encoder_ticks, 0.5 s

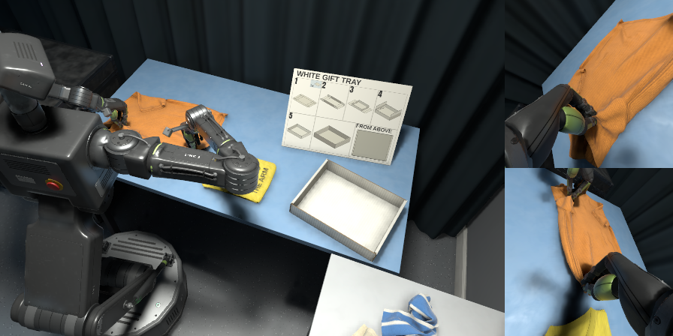R joints 86 95 -98 138 78 -51 4, 314 -291 881, -6 -9 -99, 75 65 -11, 0, tips 12 43 124, 21 50 125, 1 52 126, -12 47 122, -27 49 109. L joints 75 33 -93 127 -143 77 -106, 396 21 854, 1 0 -100, -91 42 -1, 0, tips 15 -37 125, 22 -51 126, 4 -51 126, -12 -47 122, -27 -49 109. Torso joints 376. Base. Camera -549 -674 1892, 62 11 -78, 20 -98 1
3026,3124,937,3615,2935,1464,2091,0,12,43,124,21,50,125,1,52,126,-12,47,122,-27,49,109,2902,2419,990,3489,424,2922,843,0,15,-37,125,22,-51,126,4,-51,126,-12,-47,122,-27,-49,109,376,0,0,2048

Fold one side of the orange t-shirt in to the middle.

3026,3124,937,3615,2935,1464,2091,0,20,78,105,18,30,115,5,39,119,-12,47,122,-27,49,109,2884,2423,980,3500,392,2929,865,0,20,-76,105,19,-29,115,5,-41,120,-12,-47,122,-27,-49,109,376,0,0,2048
